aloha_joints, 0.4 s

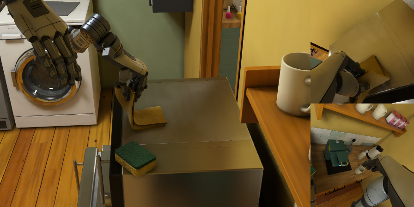R joints 110 13 -83 100 -106 96 -95, 436 43 327, 0 0 -100, 100 0 0, 96, tips 15 -12 123, 21 106 124, 4 106 125, -13 107 122, -28 104 102. L joints -7 37 9 132 13 -110 63, 332 343 88, -6 -9 -99, -56 -82 11, 4, tips 15 -34 125, 21 -54 126, 4 -52 126, -13 -47 122, -27 -49 109. Torso joints 927. Camera 1088 -380 700, -58 63 -52, 74 67 -2
[-0.130, 0.654, 0.165, 2.304, 0.234, -1.913, 1.100, 0.04, 0.015, -0.034, 0.125, 0.021, -0.054, 0.126, 0.004, -0.052, 0.126, -0.013, -0.047, 0.122, -0.027, -0.049, 0.109, 1.921, 0.234, -1.447, 1.746, -1.846, 1.670, -1.660, 1.00, 0.015, -0.012, 0.123, 0.021, 0.106, 0.124, 0.004, 0.106, 0.125, -0.013, 0.107, 0.122, -0.028, 0.104, 0.102, 0.927]

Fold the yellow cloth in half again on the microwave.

[0.034, 0.749, 0.237, 2.008, 0.614, -1.966, 1.025, 0.00, 0.016, -0.045, 0.122, 0.020, -0.049, 0.124, 0.004, -0.050, 0.125, -0.013, -0.047, 0.122, -0.028, -0.050, 0.110, 1.922, 0.234, -1.447, 1.744, -1.844, 1.671, -1.661, 1.00, 0.015, -0.012, 0.123, 0.021, 0.106, 0.124, 0.004, 0.106, 0.125, -0.013, 0.107, 0.122, -0.028, 0.104, 0.102, 0.926]
